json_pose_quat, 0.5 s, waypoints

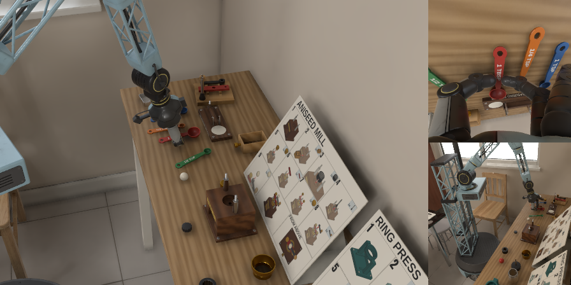R 683 7 16, 33 5 -94, 36 92 17, 9, tips 0 -19 159, 30 121 160, 0 13 161, -30 121 160. Camera -75 -1192 1156, 46 61 -64, 80 -59 1
{"arm": {"position": [0.683, 0.007, 0.016], "rotation": [0.158, 0.194, 0.967, 0.058], "gripper": 0.009, "thumb": [0.000, -0.019, 0.159], "index": [0.030, 0.121, 0.160], "middle": [0.000, 0.013, 0.161], "ring": [-0.030, 0.121, 0.160]}}

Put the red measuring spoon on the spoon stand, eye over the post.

{"arm": {"position": [0.697, 0.007, 0.038], "rotation": [0.153, 0.259, 0.953, 0.042], "gripper": 0.000, "thumb": [0.000, -0.011, 0.153], "index": [0.030, 0.111, 0.168], "middle": [0.000, -0.001, 0.152], "ring": [-0.030, 0.111, 0.168]}}
